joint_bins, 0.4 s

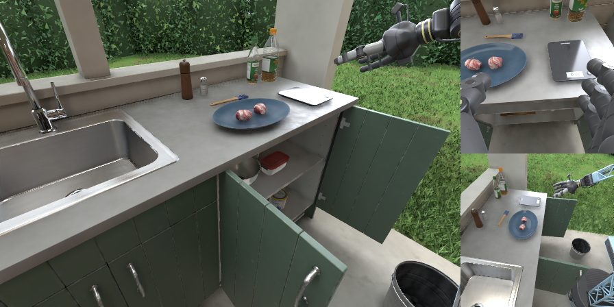R joints -64 23 -21 111 99 43 -24, 473 671 616, 1 87 -50, 99 -8 -11, 132, tips 0 -79 176, 30 77 178, 0 77 178, -30 77 178. Torso joints 468. Camera -371 329 764, 55 63 -55, 76 -65 1

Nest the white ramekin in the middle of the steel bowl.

128 128 128 128 128 128 128 221 128 128 128 128 128 128 128 128 128 128 128 128 103
